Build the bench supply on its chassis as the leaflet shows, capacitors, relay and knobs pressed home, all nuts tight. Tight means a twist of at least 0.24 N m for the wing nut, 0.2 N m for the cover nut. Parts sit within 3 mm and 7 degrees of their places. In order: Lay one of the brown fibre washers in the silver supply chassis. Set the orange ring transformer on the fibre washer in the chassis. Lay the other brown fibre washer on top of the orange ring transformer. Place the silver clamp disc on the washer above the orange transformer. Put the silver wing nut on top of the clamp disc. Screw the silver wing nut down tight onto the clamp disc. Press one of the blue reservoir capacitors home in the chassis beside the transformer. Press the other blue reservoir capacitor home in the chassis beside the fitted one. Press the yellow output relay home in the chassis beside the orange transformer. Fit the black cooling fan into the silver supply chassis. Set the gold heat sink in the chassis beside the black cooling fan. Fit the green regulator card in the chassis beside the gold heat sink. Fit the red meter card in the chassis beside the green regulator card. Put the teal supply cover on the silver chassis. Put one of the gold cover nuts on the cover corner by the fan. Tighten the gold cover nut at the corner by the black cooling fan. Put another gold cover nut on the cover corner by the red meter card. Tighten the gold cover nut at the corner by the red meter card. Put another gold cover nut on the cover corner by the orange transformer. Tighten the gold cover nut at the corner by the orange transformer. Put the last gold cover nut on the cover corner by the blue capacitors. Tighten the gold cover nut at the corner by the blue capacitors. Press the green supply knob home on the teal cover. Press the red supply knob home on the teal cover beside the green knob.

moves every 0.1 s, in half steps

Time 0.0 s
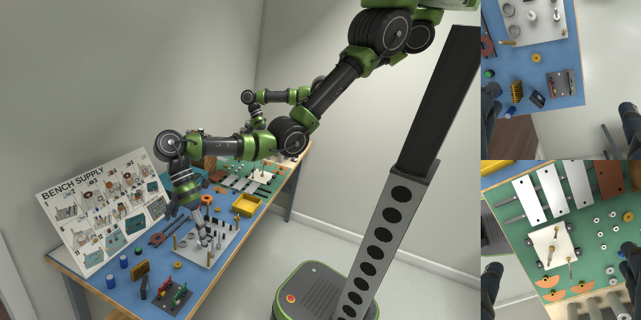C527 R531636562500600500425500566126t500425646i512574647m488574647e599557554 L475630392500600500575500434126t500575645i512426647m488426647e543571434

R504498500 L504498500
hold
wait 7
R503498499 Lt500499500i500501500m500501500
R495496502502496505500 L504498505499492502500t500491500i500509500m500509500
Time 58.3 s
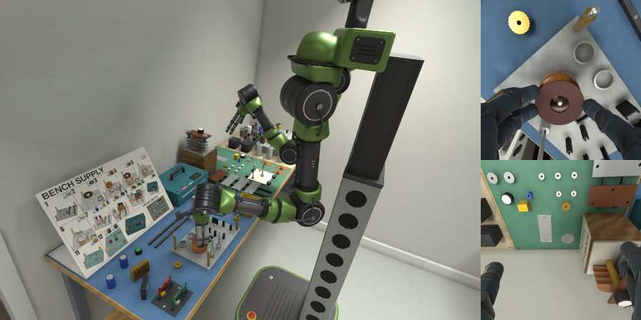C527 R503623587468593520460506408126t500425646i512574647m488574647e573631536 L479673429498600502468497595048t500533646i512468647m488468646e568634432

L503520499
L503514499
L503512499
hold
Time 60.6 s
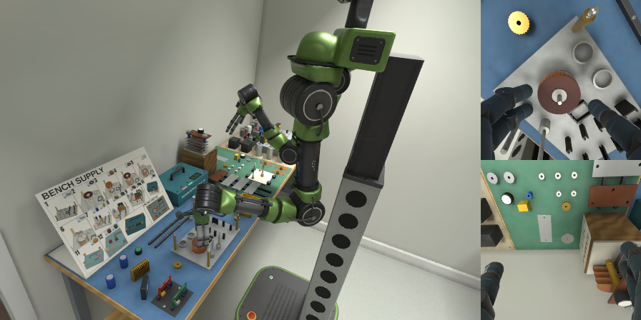C527 R503623587468593520460506408126t500425646i512574647m488574647e573631536 L479672429497600503468497595062t500540645i512460647m488461646e568634432

hold
hold
hold
hold
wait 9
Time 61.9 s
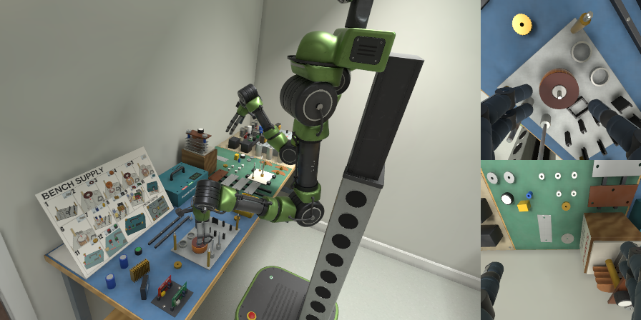C527 R503623587468593520460506408126t500425646i512574647m488574647e573631536 L479669429498600503468497595062t500540645i512460647m488461646e568634432

R495498504501506507500t500504500i500496500m500496500 L492488509501500503500
R487496511498512515500t500512500i500488500m500488500 L482474520502500505500
R472494521499520527500 L468454537501500510500
R462492531497528537500t500511499i500490499m500490499 L455438551504500514500
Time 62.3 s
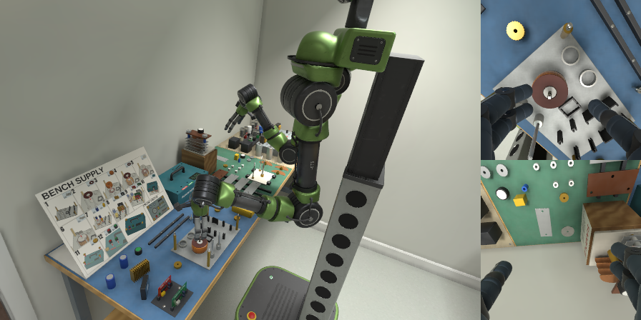C527 R500623589461590522454502411109t500436646i512562647m488562647e573631536 L476665432494600503468495594062t500540645i512460647m488461646e566634431

R452490540497538546500t500511499i500489499m500489499 L444424563505500516500
R447486548495544554500t500511500i500489500m500489500 L437418570506500517500
R445484552493546558500t500512500i500488500m500488500 L434412573508500518500
R446482555492548560500t500513497i500487497m500487497 L435412574508500518500
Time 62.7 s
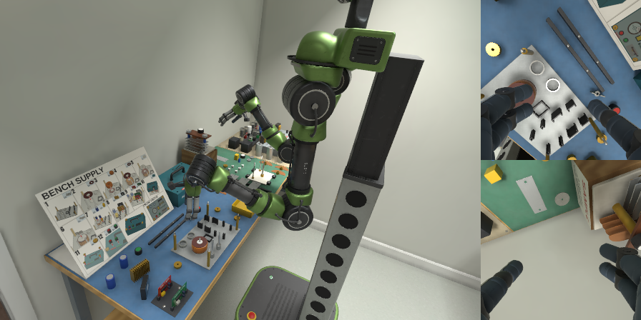C527 R492621596445578529438486423086t500448645i512551647m488551647e572631538 L467654442487599506468490594062t500540645i512460647m488461646e559635428

R450480557491548561500t500512493i500488493m500488493 L435410574507500520500
R453480559491548561500t500513486i500487486m500487486 L435412574507500520500
R458480559489548560500t500509495i500497500m500497500 L434412575507500520500
R462482559486548561500t500515496i500490498m500490498 L435412574508500518500
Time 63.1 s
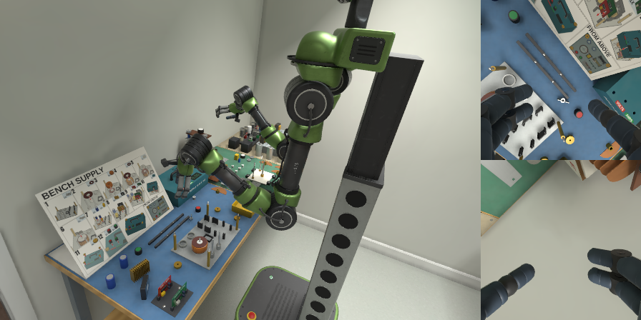C527 R483617607431557544429456445055t500465636i512537639m488537639e571630540 L455638456475596509470483594062t500540645i512460647m488461646e547636427

R466484556483548559500t500503494i500496493m500496493 L437416570506500517500
R470488557482548561500t500509496i500491495m500491495 L442422566506500517500
R475490557480550560500t500495497i500504497m500504497 L452436553506500515500
R479496557478550559500t500503496i500498496m500498496 L467452539
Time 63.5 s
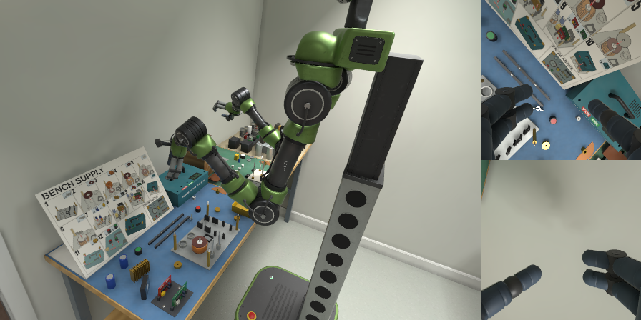C527 R478615616429538559436429469044t500470631i512531634m488531634e569629542 L445626466467594512471477593062t500540645i512460647m488461646e534634430

R483500555475550557500t500496498i500502496m500502496 L481470521503500506500
R487504552473550556500
R489510551471550555500
R491516548470550554500t500498500i500501500m500501500
